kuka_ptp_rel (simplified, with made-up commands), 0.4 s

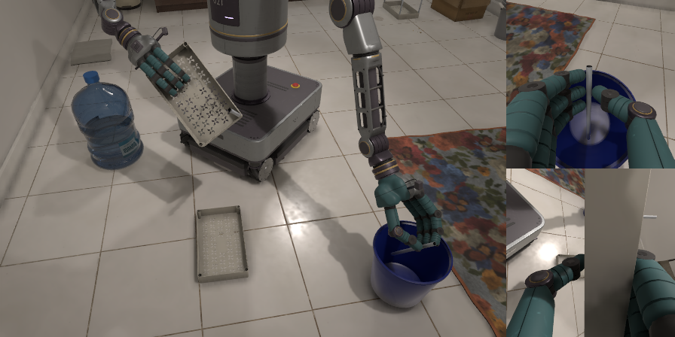R joints 60 87 41 107 -37 26 -55, 497 35 587, -3 86 -52, 65 41 64, 0, tips 0 -19 232, 37 8 231, 0 7 229, -37 6 230. L joints 68 101 -4 35 -2 -30 86, 445 1000 294, 37 72 -58, 89 -46 0, 12, tips 0 18 231, 37 -22 234, 0 -23 235, -37 -23 234. Torso joints 13. Camera 1332 1000 1291, -59 -44 -68, -58 81 -2

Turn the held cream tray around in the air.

R: PTP_REL {A1 5.03, A2 4.87, A3 5.74, A4 0.01, A5 -14.35, A6 5.56, A7 -29.04}
L: PTP_REL {A1 -2.26, A2 -12.44, A3 -1.19, A4 21.25, A5 1.75, A6 -8.67, A7 0.10}
L: GRIP(60.1)
L: SET_thumb({thumb_x 0.0, thumb_y 28.0, thumb_z 1.7})
L: SET_index({index_x 0.0, index_y -23.7, index_z -0.1})
L: SET_middle({middle_x 0.0, middle_y -23.2, middle_z 0.0})
L: SET_ring({ring_x 0.0, ring_y -24.7, ring_z 0.0})
